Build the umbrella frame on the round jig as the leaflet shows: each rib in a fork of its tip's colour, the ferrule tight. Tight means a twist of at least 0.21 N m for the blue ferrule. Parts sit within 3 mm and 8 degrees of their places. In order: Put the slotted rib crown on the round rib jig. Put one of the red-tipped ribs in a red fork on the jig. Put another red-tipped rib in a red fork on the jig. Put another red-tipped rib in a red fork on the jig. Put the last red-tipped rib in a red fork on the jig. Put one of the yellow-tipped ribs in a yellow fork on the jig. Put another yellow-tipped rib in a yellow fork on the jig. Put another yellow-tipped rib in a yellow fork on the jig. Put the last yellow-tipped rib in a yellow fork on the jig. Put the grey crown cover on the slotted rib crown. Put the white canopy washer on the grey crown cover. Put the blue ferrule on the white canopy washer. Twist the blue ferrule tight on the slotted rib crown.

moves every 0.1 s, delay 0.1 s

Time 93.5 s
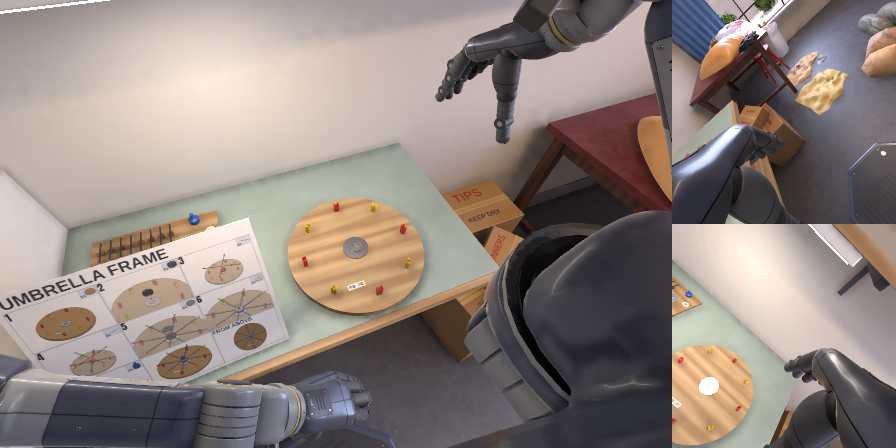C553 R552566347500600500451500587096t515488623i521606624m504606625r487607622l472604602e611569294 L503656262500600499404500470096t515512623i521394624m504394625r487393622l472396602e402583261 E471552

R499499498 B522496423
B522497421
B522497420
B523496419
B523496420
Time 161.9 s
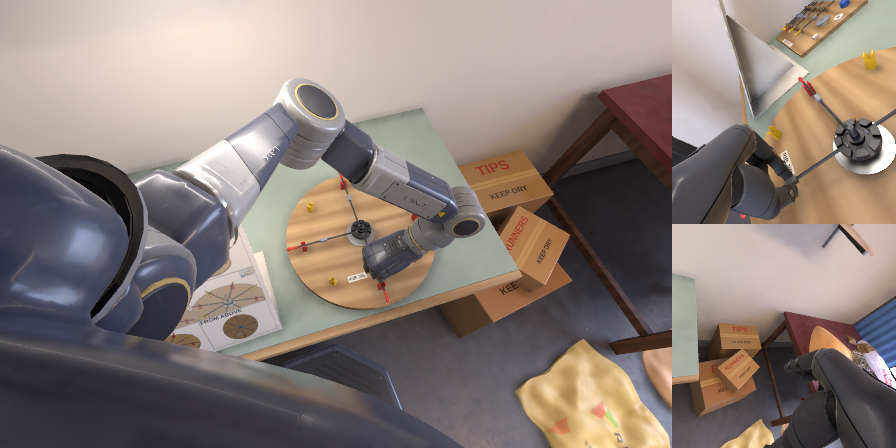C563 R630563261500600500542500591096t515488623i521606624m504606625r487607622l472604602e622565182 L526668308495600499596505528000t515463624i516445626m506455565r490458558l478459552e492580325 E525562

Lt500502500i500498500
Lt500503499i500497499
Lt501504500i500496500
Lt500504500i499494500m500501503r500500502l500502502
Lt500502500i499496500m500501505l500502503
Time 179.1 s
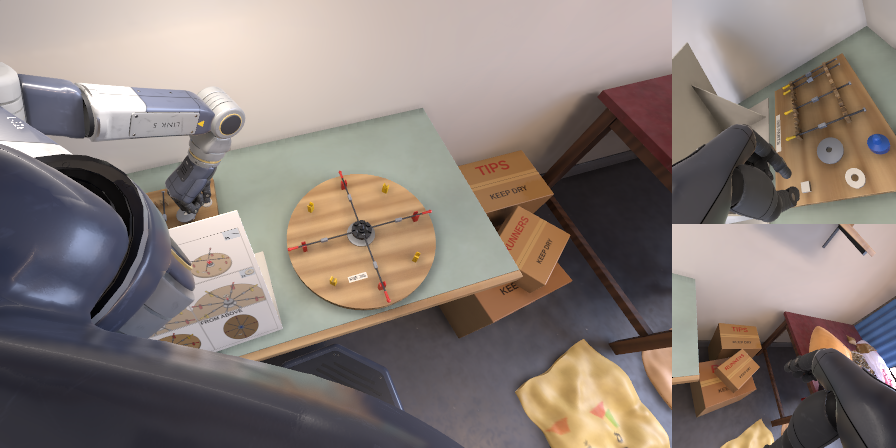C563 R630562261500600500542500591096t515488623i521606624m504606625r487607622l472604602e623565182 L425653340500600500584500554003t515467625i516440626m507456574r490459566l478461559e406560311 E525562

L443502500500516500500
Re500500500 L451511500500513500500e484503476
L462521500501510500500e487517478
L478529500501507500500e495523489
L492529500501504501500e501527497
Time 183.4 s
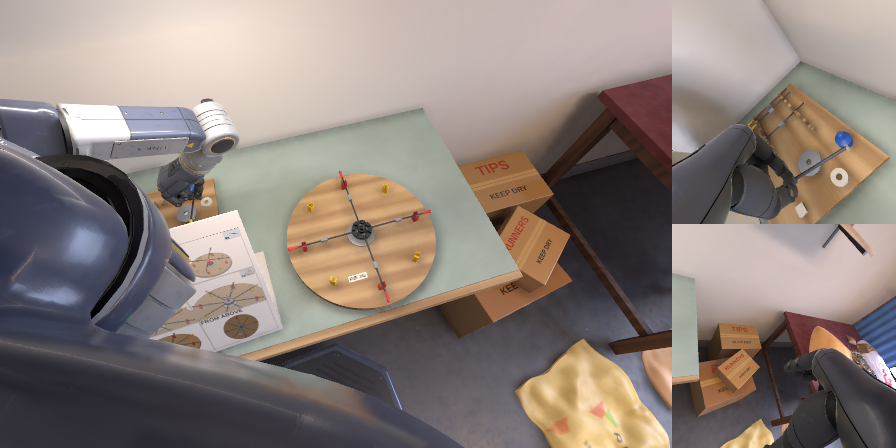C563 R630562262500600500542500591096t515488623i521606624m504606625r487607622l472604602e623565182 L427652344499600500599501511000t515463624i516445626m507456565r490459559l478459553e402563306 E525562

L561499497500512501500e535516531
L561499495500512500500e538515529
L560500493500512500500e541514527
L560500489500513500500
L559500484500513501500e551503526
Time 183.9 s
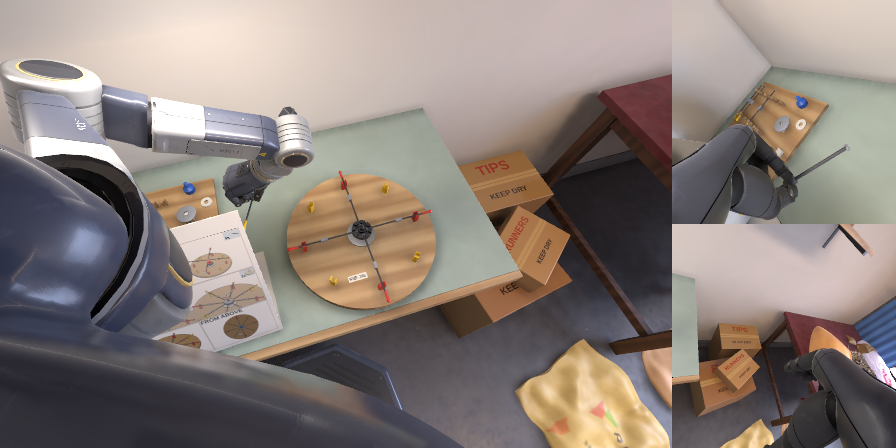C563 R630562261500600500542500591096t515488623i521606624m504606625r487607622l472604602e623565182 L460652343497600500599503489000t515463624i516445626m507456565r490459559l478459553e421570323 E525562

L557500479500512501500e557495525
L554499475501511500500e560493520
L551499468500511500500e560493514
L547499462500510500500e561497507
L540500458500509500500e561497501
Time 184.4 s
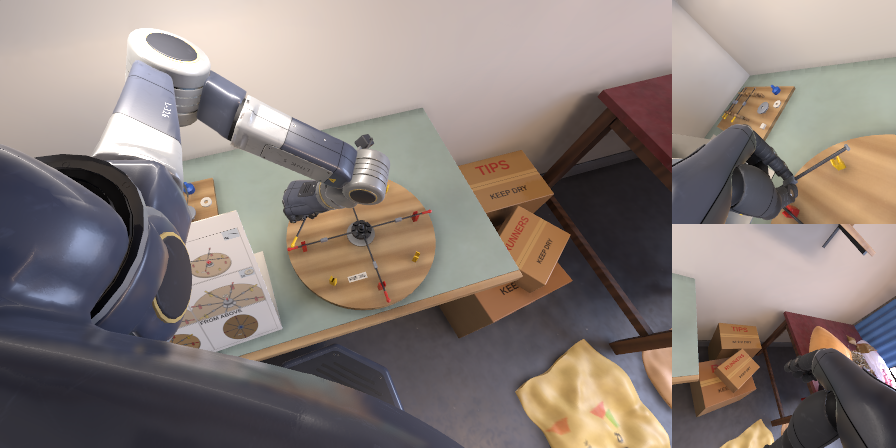C563 R630562261500600500542500591096t515488623i521606624m504606625r487607622l472604602e622565182 L491652331496600501594504467000t515463624i516445626m507456565r490459559l478459553e452569335 E525562

L533503456500508500500e553503496
L523512464500507500500
L514522475500505500500
L505526488
L500524496499501499500
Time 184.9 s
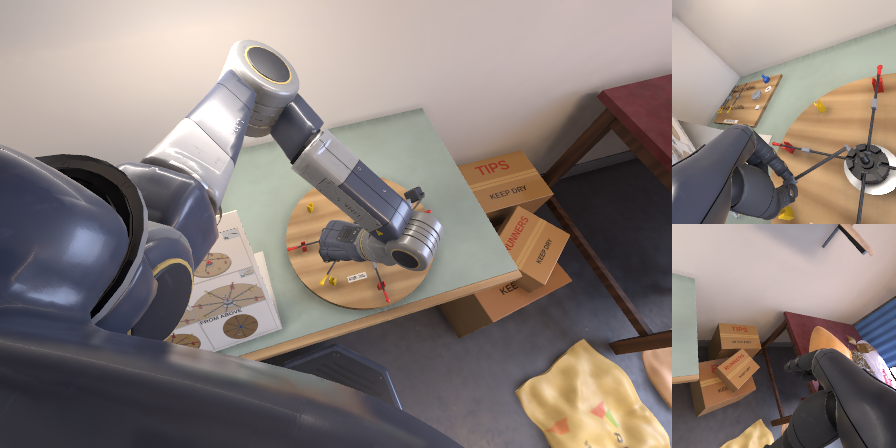C563 R630563261500600500542500591096t515488623i521606624m504606625r487607622l472604602e622565182 L507657312495600503589506454000t515463624i516445626m507456565r490459559l478459553e478574333 E525562

L499515500
hold
hold
hold
hold
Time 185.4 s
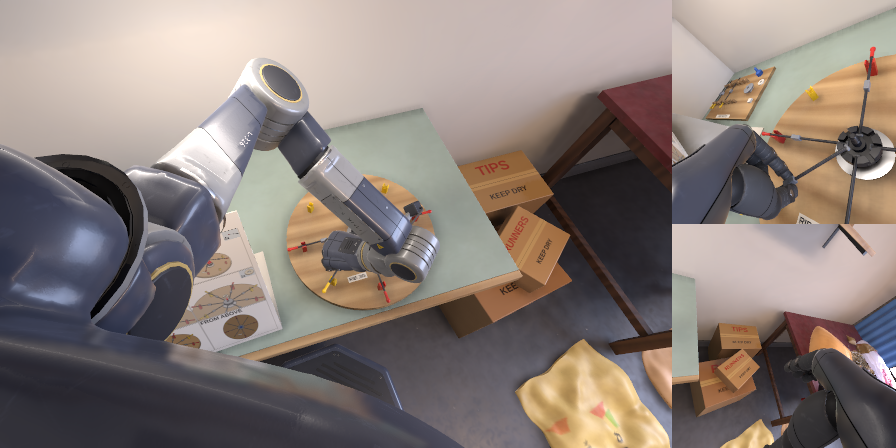C563 R630563261500600500542500591096t515488623i521606624m504606625r487607622l472604602e622565182 L508664311496600502588505453000t515463624i516445626m507456565r490459559l478459553e479577331 E525562

hold
L498500500
hold
L498499499
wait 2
L499504500500498500500
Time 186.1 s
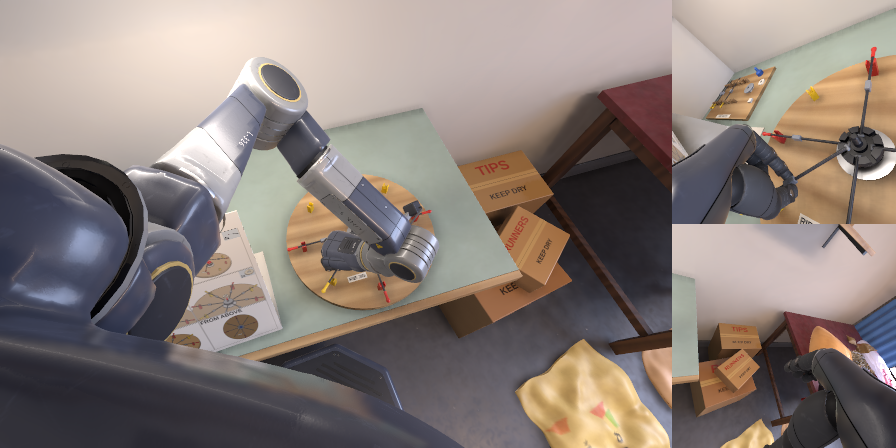C563 R630563261500600500542500591096t515488623i521606624m504606625r487607622l472604602e622565182 L508664311496600502588505453000t515463624i516445626m507456565r490459559l478459553e479577331 E525562

L499508501501497500500
L499508500
L499506500500499500500
L499505500
L499504499
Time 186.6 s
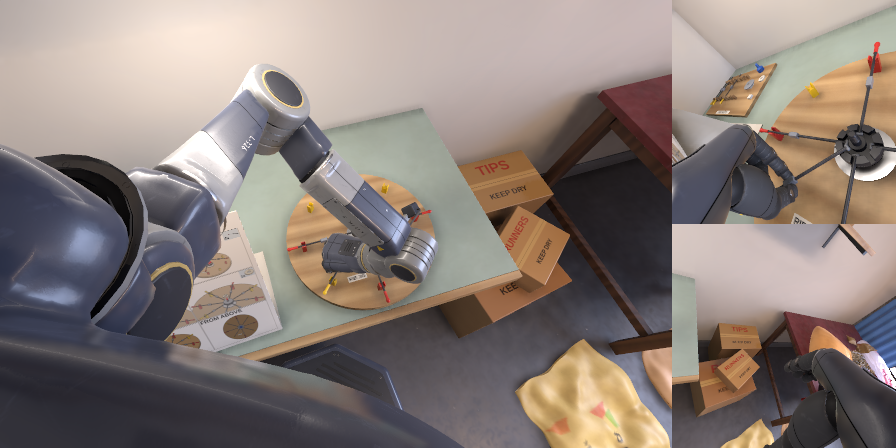C563 R630563261500600500542500591096t515488623i521606624m504606625r487607622l472604602e622565182 L508667311495600503590505456000t515463624i516445626m507456565r490459559l478459553e480579330 E525562

hold
L498501499
hold
L499500500
Lt502495499i501506498r500499499
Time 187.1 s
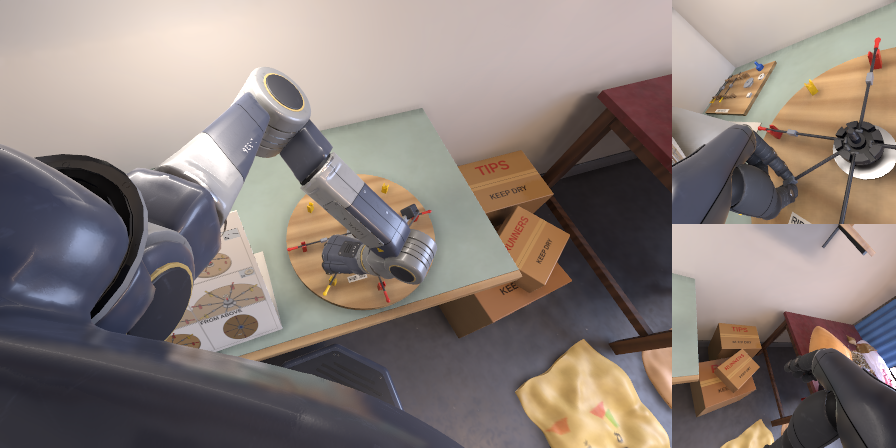C563 R630563261500600500542500591096t515488623i521606624m504606625r487607622l472604602e622565182 L507668311495600503590505456000t515463624i516445626m507456565r490459559l478459553e480580330 E525562

Lt500498500i500502500r500499500
Lt500501500i500499500r500501500
Lt500502500i500498500r500501500
Lt500503499i500497499
Lt500504500i499496500
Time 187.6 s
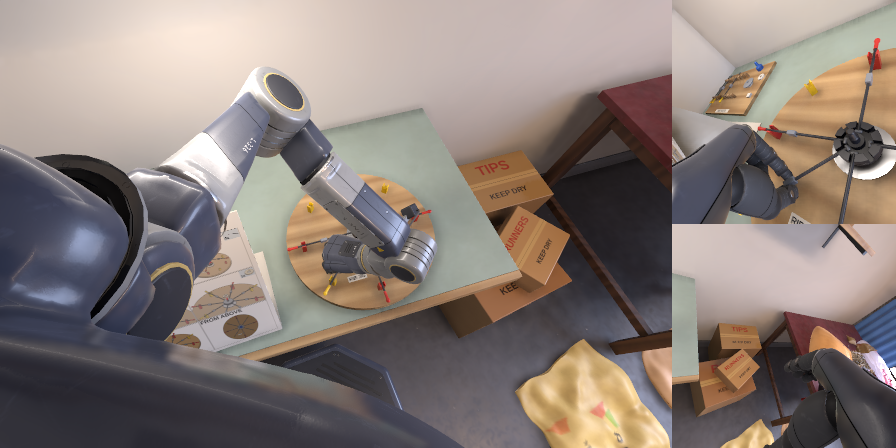C563 R630563261500600500542500591096t515488623i521606624m504606625r487607622l472604602e622565182 L508668311495600503590505456000t515464625i516444626m507456565r490459559l478459553e480580330 E525562

Lt500505500i499494500m500501503r500500503l500500502
Lt500502500m500502504r500501504
Lm500500506l501501505
Lm499499505r500501503
Ll500501504
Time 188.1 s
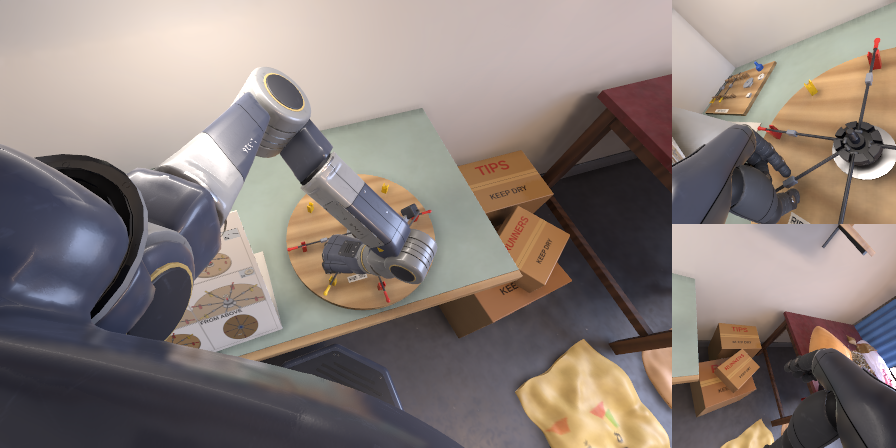C563 R630563261500600500542500591096t515488623i521606624m504606625r487607622l472604602e622565182 L508669311495600503590505456006t515469624i515438626m507457571r490460562l479460556e480580330 E525562

Li500501499m500500502r500500502l500500502
Lm500500502r500500502
hold
Lr500499501
L499497500
L498485500500499500500t501495499i501505499m500500499
L496471501500495500500t500498500i500501500m500499500e489488507
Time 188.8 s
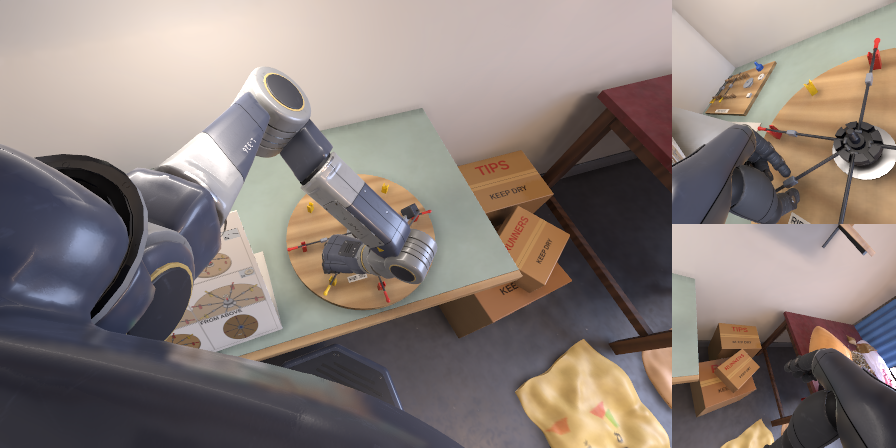C563 R630563261500600500542500591096t515488623i521606624m504606625r487607622l472604602e622565182 L508668311495600503590505456006t515468624i515438625m506457574r490460566l479461559e480580330 E525562

L488466506500486499500t501493498i501506498m500500499r500500499e478484510
L478468513500478499500t499502501i499498501m500500501r500500501e472474512
L468479519500472500500t500495499i500505499m500500499r500500499e464477510
L462491522499470500500t501490497i502510497m500500497r500500497l500500497
L460497520499469499500t500502501i500498501m500500501r500500501l500500501
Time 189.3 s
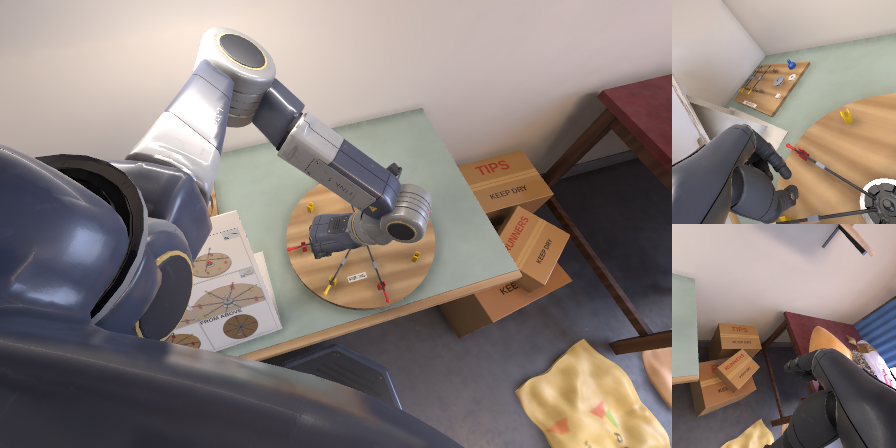C563 R630563261500600500542500591096t515488623i521606624m504606625r487607622l472604602e622565182 L497653317495600501599505491000t515463623i516443624m506456573r490460565l479461559e461568336 E525562

L461499517500468500500m500500502r500500502
L461500514500468500500t499507502m500500502l500500502
L462500513500468500500
L462500511500468500500
L463500509500468500500e456501483
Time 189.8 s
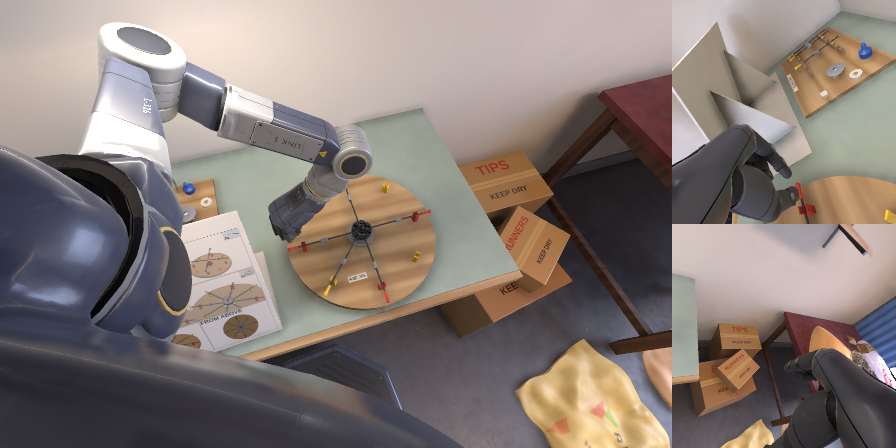C563 R630562261500600500542500591096t515488623i521606624m504606625r487607622l472604602e622565182 L478652325497600498590504544003t515466625i516440626m506456574r490460566l478461560e440567332 E525562

L464500507501468500500e458502480
L464500506501468500500e461502478
L464500506500468500500
L464500506500468500500
L465499505501468500500
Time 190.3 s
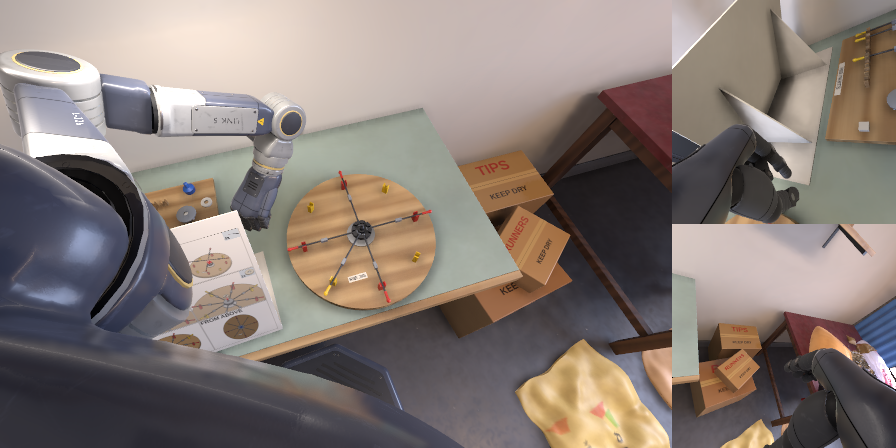C563 R630562261500600500542500591096t515488623i521606624m504606625r487607622l472604602e623565182 L459653329498600497548503588003t515467625i516440626m506456574r490460566l478461560e418567321 E525562

L465499504501468500500
L465500504500468500500
L465500504500468500500
L465500503501468500500
L464500502501468500500
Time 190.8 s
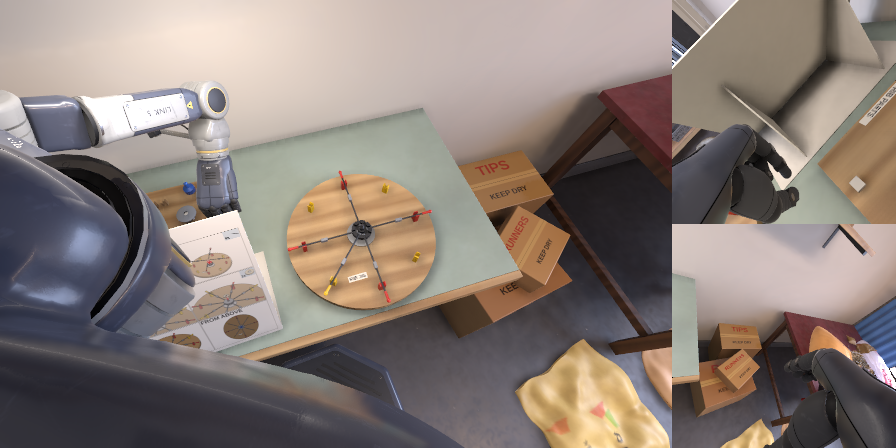C563 R630562261500600500542500591096t515488623i521606624m504606625r487607622l472604602e623565182 L440653332500600497489503599003t515467625i516440626m506456574r490460566l478461560e403568306 E525562

L464500502501468500500
L464500502501468500500
L464500502500468500500
L463500502500468500500
L463500502501468501500
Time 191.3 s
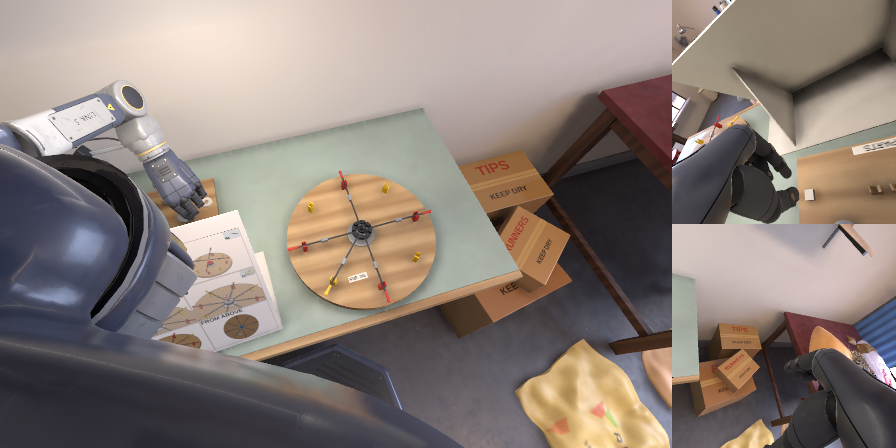C563 R630562262500600500542500591096t515488623i521606624m504606625r487607622l472604602e623565182 L418653334501600498429502570003t515467625i516440626m506456574r490460566l478461560e393569288 E525562

L462499501501468501500
L460499501500469500500
L459500501500469500500
L457501501500469501500
L456503500500470501500
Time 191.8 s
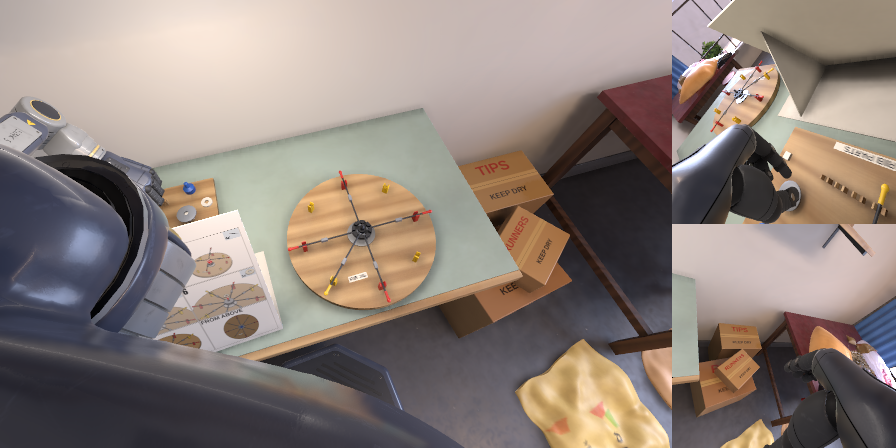C563 R630562262500600500542500591096t515488623i521606624m504606625r487607622l472604602e623565182 L399653335502600499403502523003t515467625i516440626m506456574r490460566l478461560e391571279 E525562

L460511500501472501500
L467521500501475501500
L480528500500483501500
L493529500500490501500
L499519499500495501500
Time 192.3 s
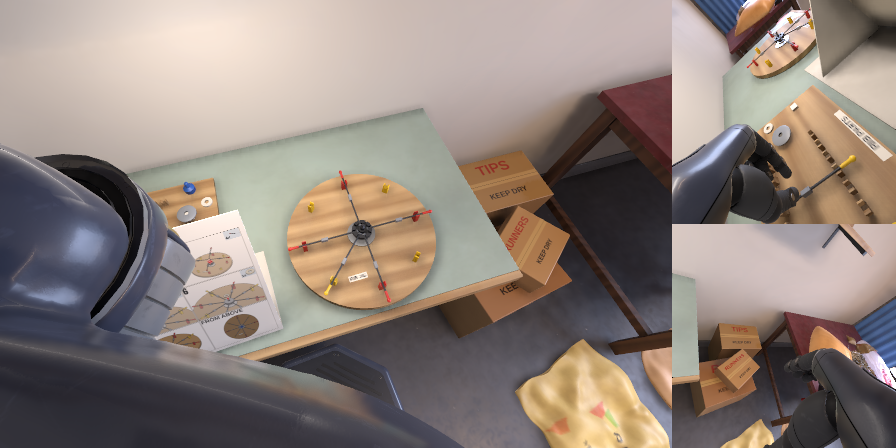C563 R630562262500600500542500591096t515488623i521606624m504606625r487607622l472604602e623565182 L380661336501600500403501475003t515467625i516440626m506456574r490460566l478461560e393578278 E525562

L500506499
hold
hold
hold
hold
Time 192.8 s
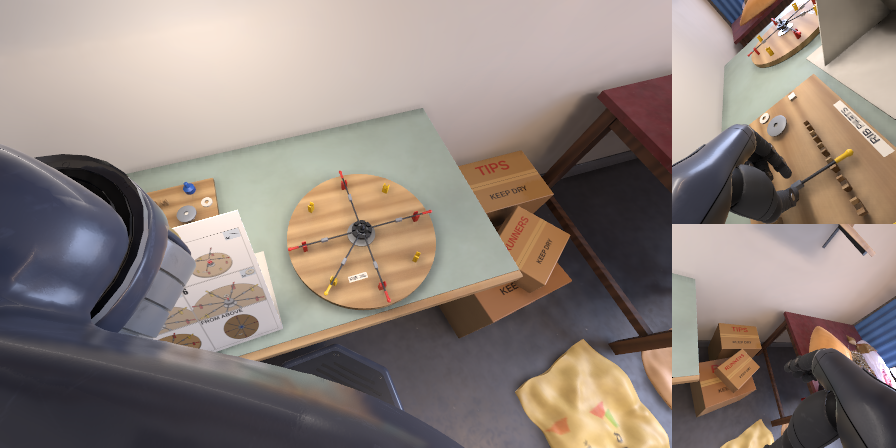C563 R630562262500600500542500591096t515488623i521606624m504606625r487607622l472604602e623565182 L380666336500600500404500471003t515467625i516440626m506456574r490460566l478461560e394581278 E525562

L501500499
hold
L501499499
hold
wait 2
L501505499
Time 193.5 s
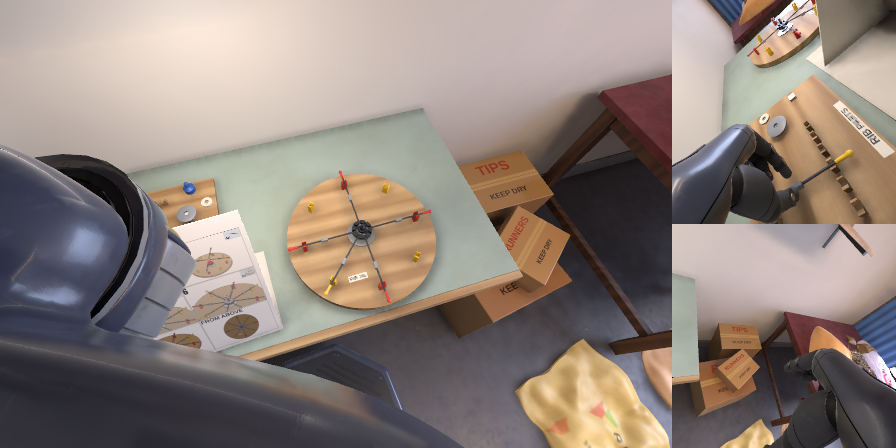C563 R630562262500600500542500591096t515488623i521606624m504606625r487607622l472604602e623565182 L380666336500600500404500471003t515467625i516440626m506456574r490460566l478461560e394581278 E525562

L501510499
L501511499
L501510500
L501508500
L500506499
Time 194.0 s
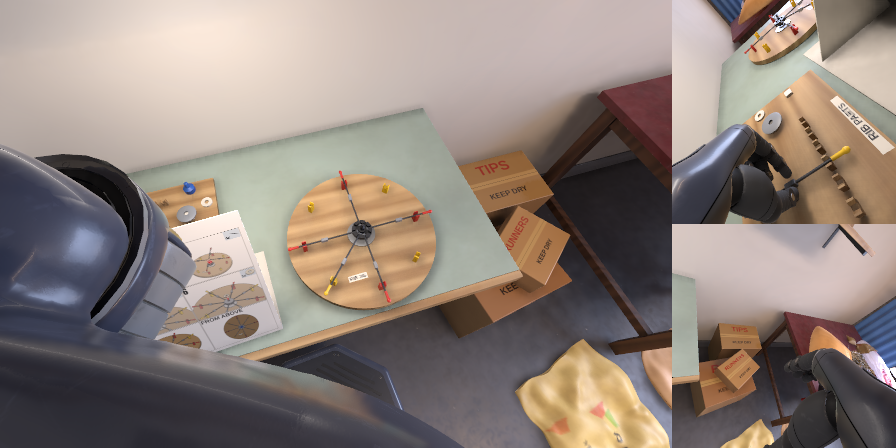C563 R630562262500600500542500591096t515488623i521606624m504606625r487607622l472604602e623565182 L381671336500600500404500471003t515467625i516440626m506456574r490460566l478461560e396584281 E525562

hold
hold
hold
Lt500494500i500506500
hold
Lt500494500i501507500
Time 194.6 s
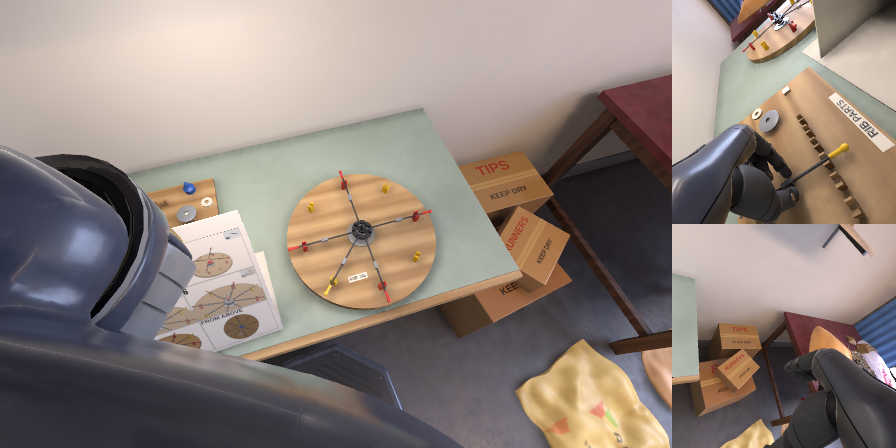C563 R630562262500600500542500591096t515488623i521606624m504606625r487607622l472604602e623565182 L381672336500600500404500471000t515464625i516442626m506456574r490460566l478461560e396585282 E525562

Lt500497499i500504499
L500495500t501493497i502507497m500500498r500500498l501500498
L500485499i502508496m500500497r500500497
L501474499501502500500t501491497i501504498m500500497l501500497
L504467498501506500500t501492498m500500497r500500497
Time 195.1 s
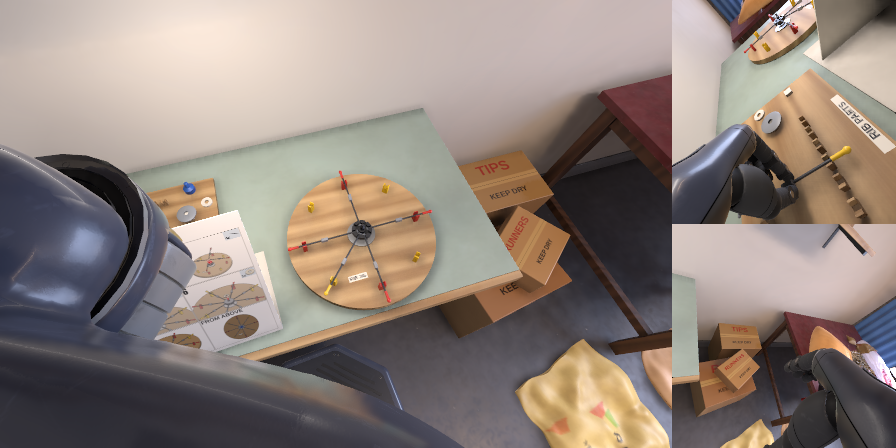C563 R630562262500600500542500591096t515488623i521606624m504606625r487607622l472604602e623565182 L381668336500600500404500471000t515464624i517446626m506456572r490460564l479461558e394581278 E525562

L514465499500512499500i500506498m500500497r500500497l500500498
L530468501500518499500
L544476502500523499500m500500497r500500497l500500498
L551488502500526499500
L553496503500528499500
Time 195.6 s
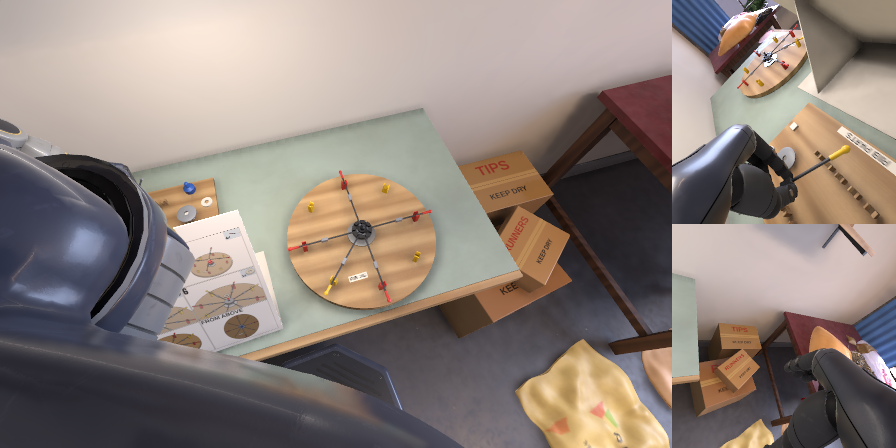C563 R630562262500600500542500591096t515488623i521606624m504606625r487607622l472604602e623565182 L395653337501600500400501502000t515463624i516445626m506456568r490460560l479460555e390572276 E525562

L553499502500529499500m500499498r499499499l500499498
L552499502499529499500
L550499502499530499500
L549499502500530499500r500499499
L549499502500530499500
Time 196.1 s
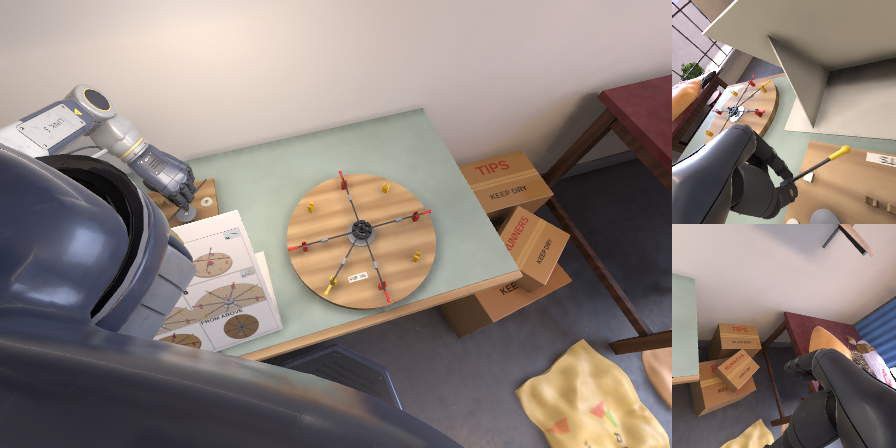C563 R630562262500600500542500591096t515488623i521606624m504606625r487607622l472604602e623565182 L424652338502600499417502555000t515463624i516445626m506455565r490459559l478459553e395570291 E525562

L548499501499530499500
L548500501499530499500
L548500502500531499500
L549499502500530499500
L550499502500530500500
